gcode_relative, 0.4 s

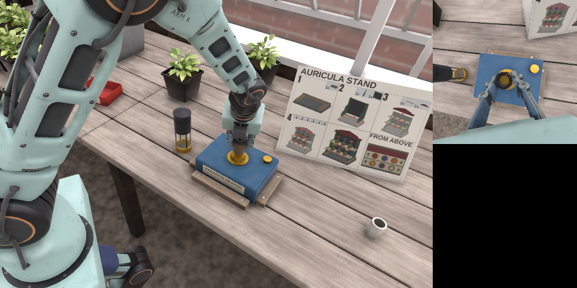R 531 157 140, 24 31 -92, 78 -62 -1, 36. Base. Camera 176 -346 697, 35 64 -68, 90 -44 5

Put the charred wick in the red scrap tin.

G91 G1 X-6.1 Y11.4 Z58.2 A0.0 B-0.1 C0.5 S30.0
